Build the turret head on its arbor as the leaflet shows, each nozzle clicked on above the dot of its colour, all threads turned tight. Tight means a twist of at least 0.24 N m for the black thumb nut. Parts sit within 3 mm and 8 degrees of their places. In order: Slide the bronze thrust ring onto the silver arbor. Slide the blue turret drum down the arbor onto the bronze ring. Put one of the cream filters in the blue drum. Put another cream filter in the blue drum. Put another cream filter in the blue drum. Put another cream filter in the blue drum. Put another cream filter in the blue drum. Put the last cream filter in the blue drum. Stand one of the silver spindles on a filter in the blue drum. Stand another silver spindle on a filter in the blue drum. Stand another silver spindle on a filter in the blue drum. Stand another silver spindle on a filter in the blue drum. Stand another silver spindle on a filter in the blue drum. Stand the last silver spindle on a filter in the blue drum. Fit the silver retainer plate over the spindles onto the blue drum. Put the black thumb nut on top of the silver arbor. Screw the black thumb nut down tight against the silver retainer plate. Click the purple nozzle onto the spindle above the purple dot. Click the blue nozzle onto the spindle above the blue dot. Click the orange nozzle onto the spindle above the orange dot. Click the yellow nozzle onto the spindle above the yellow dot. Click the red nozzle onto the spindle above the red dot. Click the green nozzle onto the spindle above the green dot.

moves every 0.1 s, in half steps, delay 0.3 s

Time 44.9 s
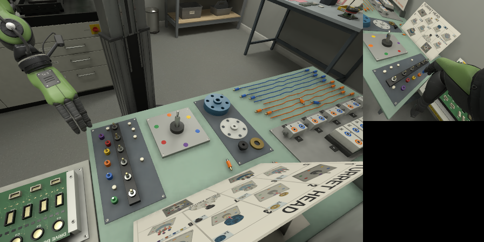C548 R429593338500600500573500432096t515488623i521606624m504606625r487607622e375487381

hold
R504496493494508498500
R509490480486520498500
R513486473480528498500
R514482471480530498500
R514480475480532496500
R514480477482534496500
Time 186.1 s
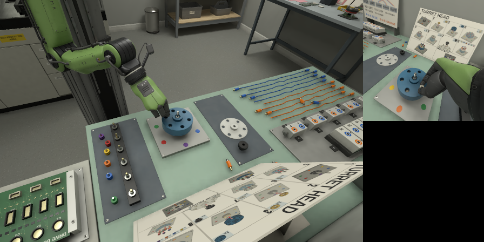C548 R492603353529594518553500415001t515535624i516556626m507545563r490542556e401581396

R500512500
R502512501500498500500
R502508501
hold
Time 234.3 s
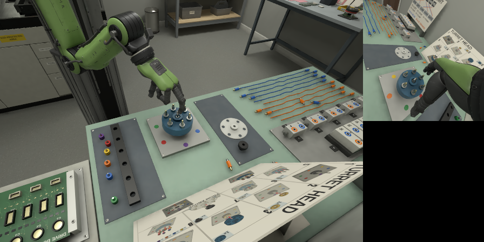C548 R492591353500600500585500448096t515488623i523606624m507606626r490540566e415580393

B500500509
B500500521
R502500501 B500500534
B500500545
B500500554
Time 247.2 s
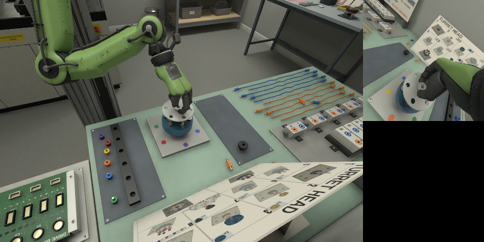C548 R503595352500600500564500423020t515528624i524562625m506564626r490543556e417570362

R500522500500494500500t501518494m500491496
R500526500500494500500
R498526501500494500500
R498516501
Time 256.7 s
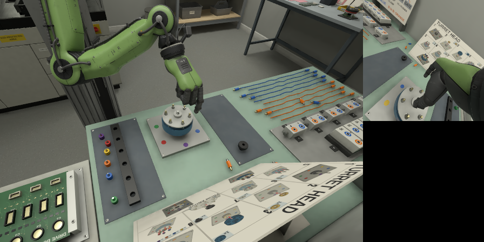C548 R514589349500600500562500421043t515506624i515585625m506543574r490540566e432571363

R598534467499486498500t500503500r500499500
R598536467499486498500t500503500m500500501r500500501
R598540467499486498500t500505500i500495500m500499500r500501499
R593544470499486498500t500502500i500499500m500500501r500501500
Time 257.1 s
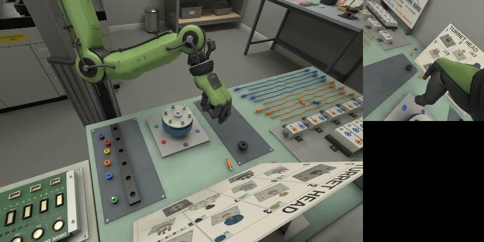C548 R534596343499600501569501428031t515514624i515577625m506544574r490540566e448568366

R572548476498488497500t500504500i501495500m500500499
R550552483498490497500t500499500i500502500m500501500
R524544489499494498500
R508528494m500500501
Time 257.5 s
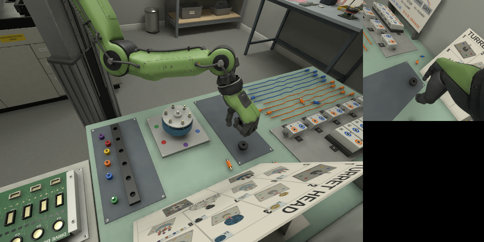C548 R554605336499600501576501435026t515518624i515575625m506543574r490541566e465562369

R500514497
R500506500499500498500
R500500500
hold
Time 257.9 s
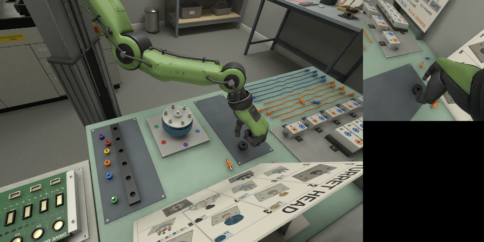C548 R559612335499600500579501438028t515517624i515576625m506544574r490541566e469559370

hold
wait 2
R499500498
hold
hold
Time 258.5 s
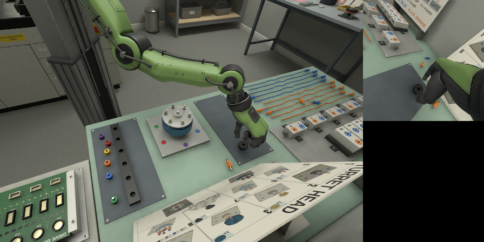C548 R559613334500600500579500438028t515517624i515576625m506544575r490541566e468559370

hold
R500516500500498500500
R501530502
R500532503500498500500
R500522500500498500500
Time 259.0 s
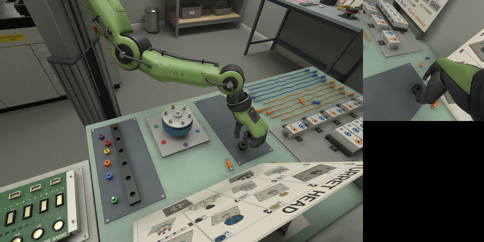C548 R559614334500600500579500438028t515517624i515576625m506544575r490541566e468559370

R500512500
R500504500
hold
hold
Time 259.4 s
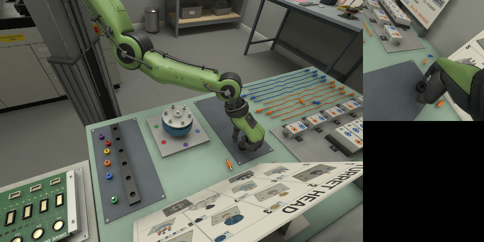C548 R559619334500600500580500440028t515517624i515576625m506544575r490541566e469559370

Rt500506500i500495500
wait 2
Rt500505500i500496500
Rt500504500i500496500
Rt500504500i500496500
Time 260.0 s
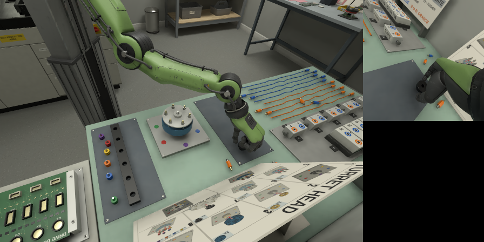C548 R559619334500600500580500440021t515522624i515572625m506543575r490541566e469559370

Rt500500499i500495500
Rt500505499i500496499m500500499
Rt501510498i501491498m500500497r500500497
Rt501516496i502488496
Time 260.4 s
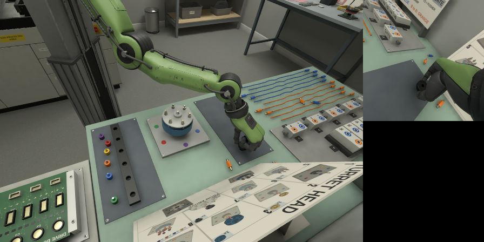C548 R559619334500600500580500440017t515525625i515569625m506543575r490541566e469559370

R498486501m500500497r500500497
R497462502500502500500t501515496i502487496m500500497r500500497
R484438505500506500500t501514497i501486497m500500497
R466424511500510500500m500500497r500500497
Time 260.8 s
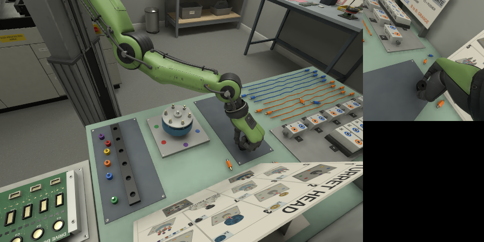C548 R559618334500600500580500439014t515527624i516568625m506544571r490541563e469559370

R443428518500512500500m500500497r500500497
R424442525500512500500
R410460530501512502500m500500497r500501497
R406470531501512502500
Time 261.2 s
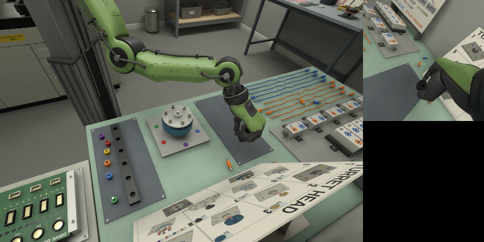C548 R552604336501600500576499435014t515527624i515568625m506544568r490541559e461563368

R404474532501514502500
R404476532501512502500m500501498r500501499
R404476532501512502500
R402476533501512502500
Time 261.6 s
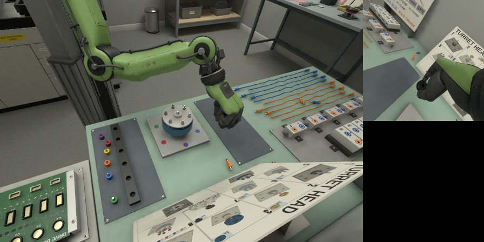C548 R533597342501600500569499428014t515527624i515568625m506544565r490542557e444569366

R406480531501512502500
R413486528501510502500
R431496524
R455508516
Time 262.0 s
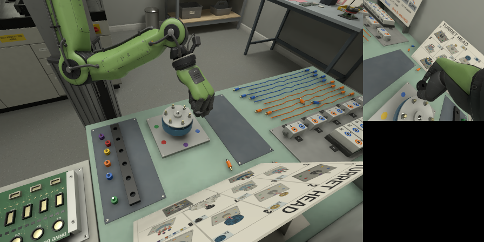C548 R513592349501600500563499422015t515527624i515568625m506545563r490543556e428571362

R477512510
hold
R498502501
hold
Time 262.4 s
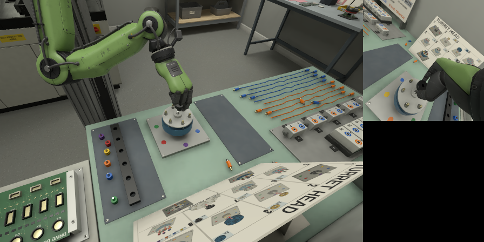C548 R503592352501600500561500421015t515527624i515568625m506545563r490543556e419570361

hold
R498504501
R500508503
R500510503
R500512503500498500500
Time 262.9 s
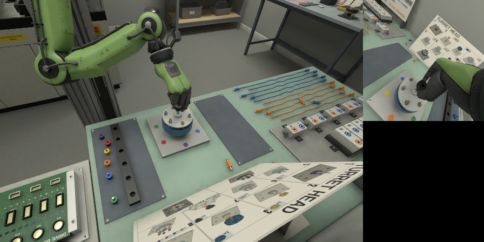C548 R502592352500600500561500421015t515527624i515568625m506545563r490543556e417570361

R500512500
R500510500500498500500
hold
hold
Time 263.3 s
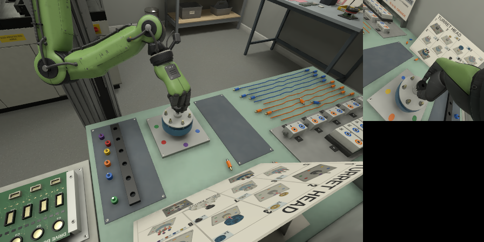C548 R502594352500600501562501421015t515527624i515568625m506545563r490543556e417570361

Rt501511497i502489497
Rt500504499i500496499
Rt500499500i500501500
Rt500498500i500502500
Rt500497500i500503500
Rt500497500i500503500
Rt500497500m500500501
Ri500501500m500499505r500498505
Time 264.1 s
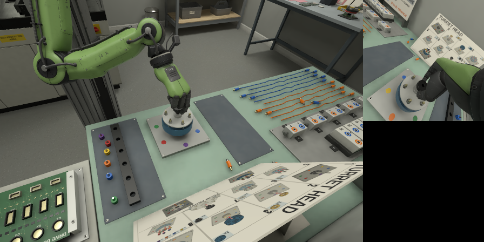C548 R502596352500600501562501422018t515525624i515570625m506545563r490543556e416570361

R504498502500498500500m500498507r500497506
R517496512500488500500m500499507r500498506
R527494522497480500500m500500506r500500505
R513496530499480498500m500500502r500500504
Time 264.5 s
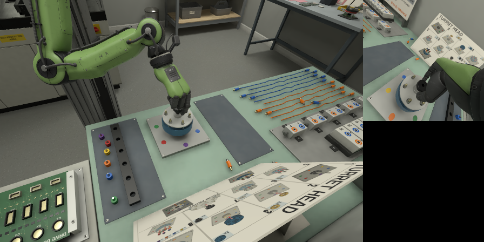C548 R502596352500600501562501422022t515522624i515573625m506544565r490542557e416570361

R487498530500486500500m500500502
R472500513500498500500m500501502
R470500493500508500500
R473502480500514500500i500499500
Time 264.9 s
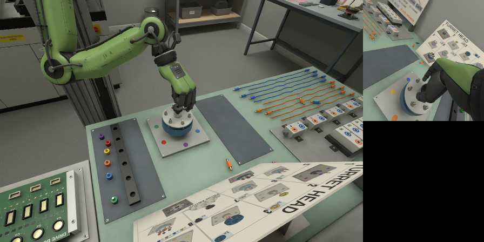C548 R505595357500600500571500430022t515521624i515573625m506543572r490540565e417572365

R469502478501518502500i499495499
R458502484501516502500i499490499
R460502487500514503500i499486499
R498500467500522503500i500483499
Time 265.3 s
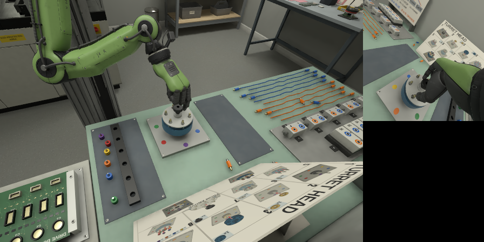C548 R501595356501600500568499427026t515521624i516581626m506544574r490540566e412570362

R542498443500530500500i501488499
R556500461500516500500i500499500
R542500493500494500500i500504500
R528498514499482498500t504504500
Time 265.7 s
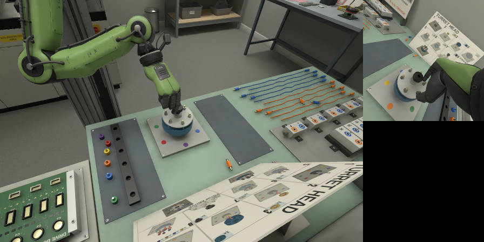C548 R497595350500600500557500418020t515521624i515569625m507544574r490540566e415568358

R529498518499482498500t510507500i500503500
R538498514499486498500t512510500
R537500510499488498500t514513500
R504500532499482498500t511519499
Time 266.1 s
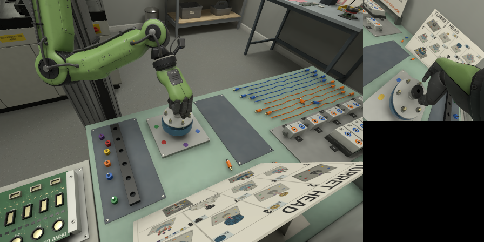C548 R504595349500600500560500420029t506514624i515571625m507544574r490540566e420570361

R459502556500476500500t504517498
R444500542500486500500t498503499
R456498508500504500500t495496500
R472500486500514500500t495494501
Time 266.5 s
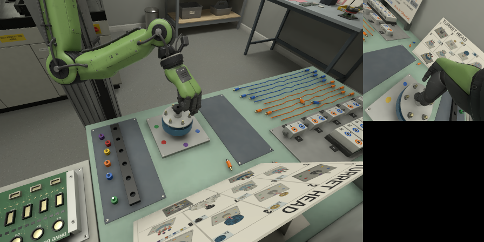C548 R508595354500600500569500427018t520525624i515572625m507544574r490540566e418572365

R472504479501518502500
R460502483501514502500i499489499
R459500488501512502500t499499500i499486499
R498500467500522500500i500484499
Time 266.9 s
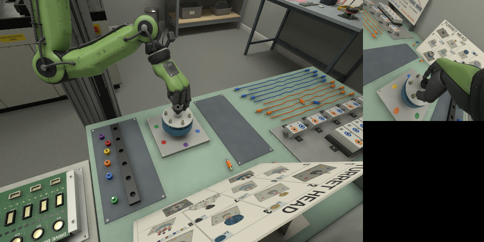C548 R501595356501600500568499427025t516523624i516581626m506544574r490540566e412570362

R544498445500530500500i501488499
R557500460501516502500i500499500
R542502493501494502500i500504500
R528498514499482498500t504504500
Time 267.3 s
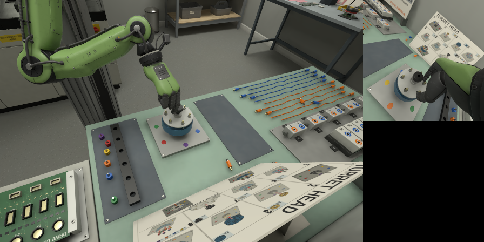C548 R497595350501600500557499418020t515522624i515569625m507544574r490540566e414568358

R527496520499482498500t510508500i500504500
R537498512499486498500t513509500
R537500510499488498500t514513500
R504500532499482498500t511518499
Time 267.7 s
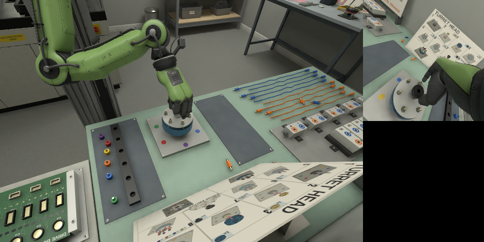C548 R504595349500600500560500420029t506514624i515571625m507544574r490540566e420570361

R459502556500476500500t504516499
R444500542500486500500t498502500
R456498508499504498500t495496500
R472500483500514500500t495494500
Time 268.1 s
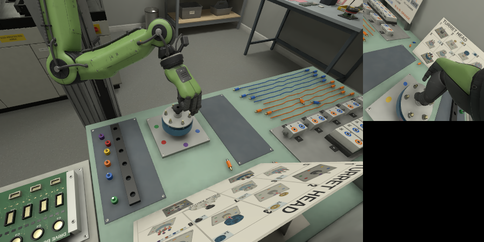C548 R508595354499600500569500428019t520525624i515573625m507544574r490540566e418572365

R470504477501518502500t497496500i499493499
R461502484501516502500i498489499
R462500489501512502500i499486499
R498500467498522501500i500483499
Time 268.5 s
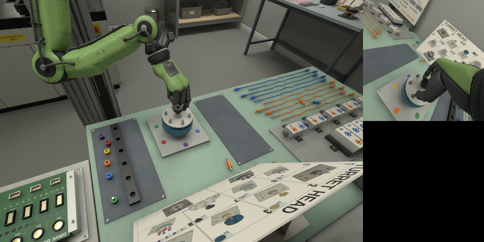C548 R500595356501600500568499427025t516523624i516581626m506544574r490540566e412570361

R542498443500530500500i501487499
R557500460500516500500i500499500
R542502493500494500500i500504501
R528498514500482500500i500506501
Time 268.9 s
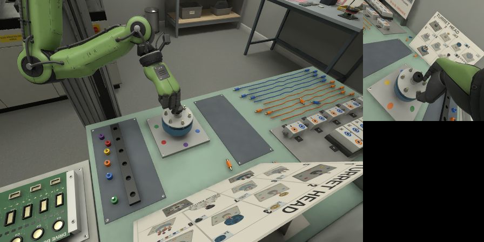C548 R495595352500600500560500420021t516521624i515570625m507544574r490540566e410568359

R529498518499482498500t509508501
R537498512499486498500t512509501
R537500510499488498500t514513500
R504500532499482498500t512519499
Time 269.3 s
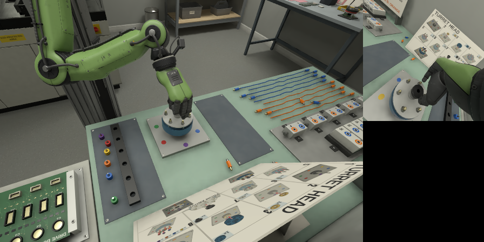C548 R504595349499600500560501420029t506514624i515571626m507544574r490540566e420570361

R461502554500476500500t504517498
R446500541500486500500t498503500
R457498510500504500500t495496501
R472500486500514500500t495494501
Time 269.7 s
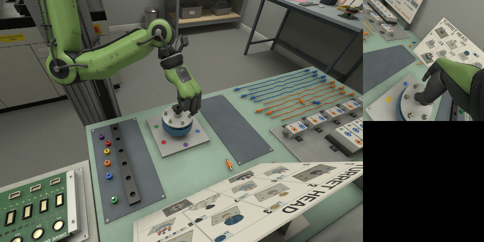C548 R507596354500600500569500428018t520525624i515572626m507544574r490540566e418572365

R470504477501518502500i499493499
R460502483501514502500i499489499
R459500488500512500500i499486498
R496500468500522500500i500484498
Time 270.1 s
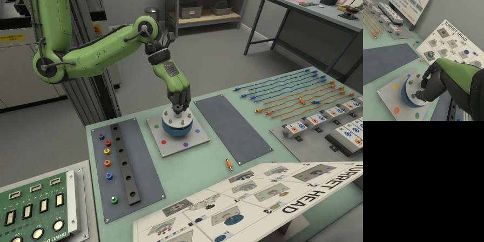C548 R501595357500600500569500428024t516524625i516581626m506544574r490540566e413571363

R544498445500530500500i501488498
R559500458501516502500i500499500
R544502492501494502500i500504501
R528498514500482500500t504504499i500505501
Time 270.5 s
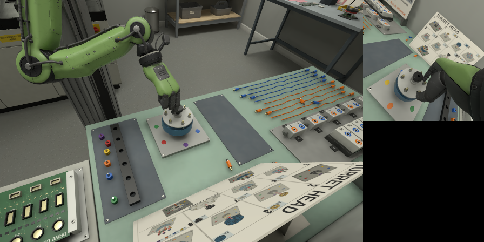C548 R496595350501600500557499418020t515522625i515569624m507544574r490540566e414568358

R527498520499482498500t510508500
R537498512499486498500t512510499
R539500508499490498500t513513499
R514500519499486498500t511519498
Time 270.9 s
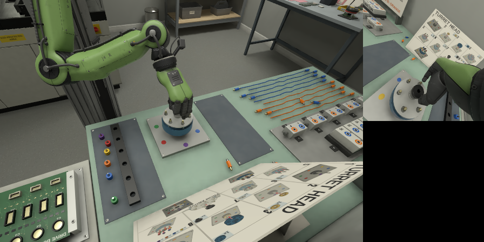C548 R504596349499600500560501420029t506513624i515571625m507544574r490540566e420570361

R478502531500486500500t504517498
R458500517500498500500t498503500
R460498493499512498500t495496501
R478498487499512498500t495494501
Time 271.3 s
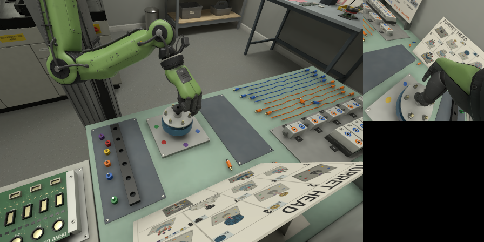C548 R509596353499600500568500426018t520525623i515572625m507544574r490540566e420572364

R494502492500506500500t496495501
hold
Rt499499500
R500498503
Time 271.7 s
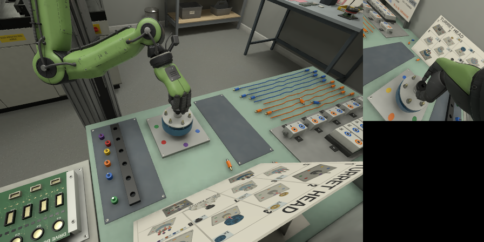C548 R502595352501600500564499423020t516523624i515572625m507544574r490540566e416570361

hold
hold
R501500502
hold
